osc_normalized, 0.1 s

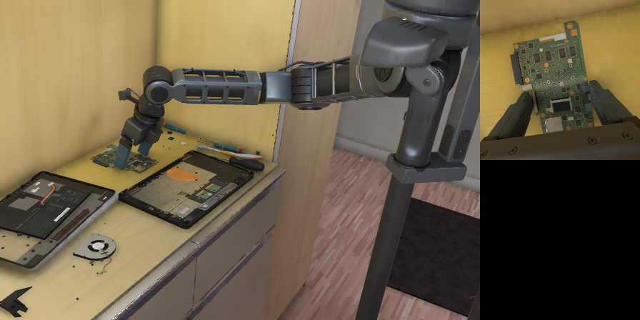R 735 -468 796, 24 -23 -94, -69 -72 0, 85. Camera 863 803 1467, -28 -84 -46, -96 26 10

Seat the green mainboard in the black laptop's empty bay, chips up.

[-0.002, -0.001, 0.012, 0.000, 0.000, 0.000, -0.64]
